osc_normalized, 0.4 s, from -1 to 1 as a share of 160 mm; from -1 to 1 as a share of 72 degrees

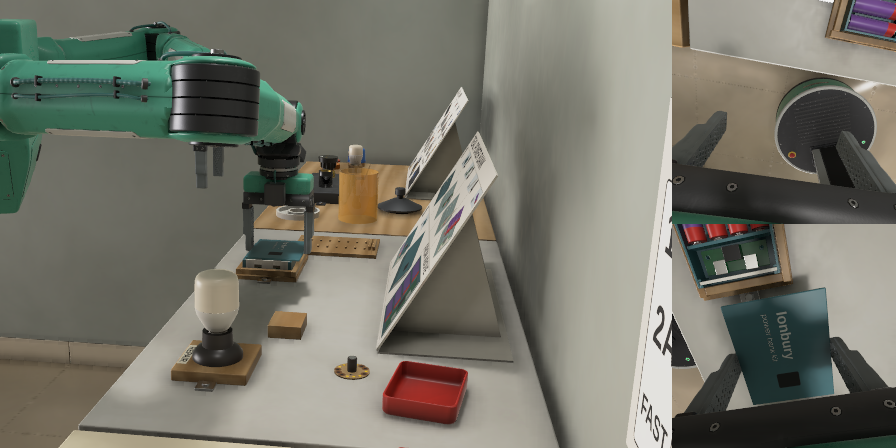R 535 -168 86, 0 -1 -100, 92 -39 0, 89. L 459 131 148, -1 1 -100, -39 -92 -1, 110. Camera 265 -1423 460, 27 93 -25, 96 -28 2

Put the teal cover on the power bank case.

[0.065, 0.549, -0.006, -0.001, -0.005, -0.007, -0.43, 0.000, 0.004, 0.000, 0.000, 0.000, 0.000, -1.00]
